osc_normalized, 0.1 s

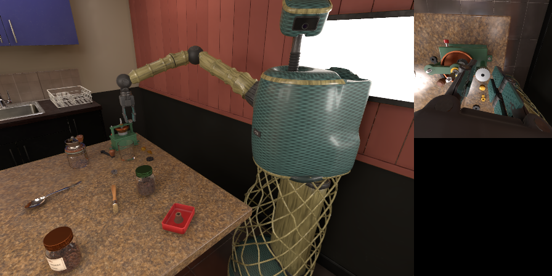R 772 -578 169, 0 1 -100, -99 -14 0, 35. Base. Camera 730 838 637, -29 -86 -41, -95 32 0

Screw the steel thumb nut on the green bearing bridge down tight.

[-0.003, -0.002, -0.006, -0.002, 0.003, 0.312, 0.38, 0.000, 0.000, 0.000]
